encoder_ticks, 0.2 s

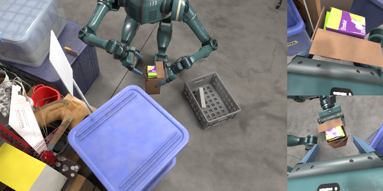R joints 71 17 -55 86 -83 82 -40, 465 63 671, -15 68 -71, 97 23 1, 110. L joints 21 49 -20 113 -93 71 -42, 441 171 543, 22 -72 -66, -96 -29 -1, 98. Torso joints 8. Camera 1244 249 1703, -49 -10 -87, -22 97 1
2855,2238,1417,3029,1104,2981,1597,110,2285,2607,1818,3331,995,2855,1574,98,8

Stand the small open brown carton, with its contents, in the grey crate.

2869,2252,1431,3028,1123,3001,1594,110,2160,2662,1890,3365,974,2769,1602,94,9
